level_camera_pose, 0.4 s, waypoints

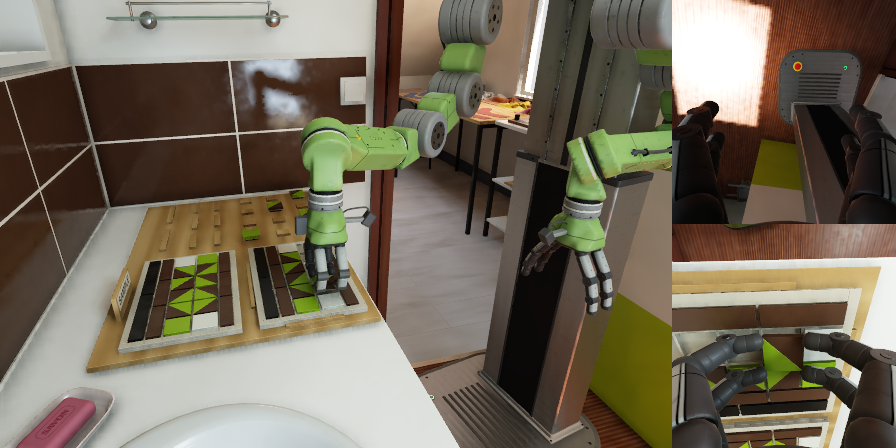R -28 422 672, -3 100 -6, 25 -5 -97, 34, tips 18 -26 130, 18 24 130, -18 24 130, -18 -25 130. L 429 450 699, 0 100 0, -41 0 91, 126, tips 18 74 147, 18 -74 147, -18 -74 147, -18 74 147. Base. Camera 456, -1 41 91, 100 2 0
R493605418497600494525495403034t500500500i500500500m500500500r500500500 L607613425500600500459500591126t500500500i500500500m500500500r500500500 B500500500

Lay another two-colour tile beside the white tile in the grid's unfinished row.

R493607418496600495525496403019t500503499i500494498m500495498r500506497
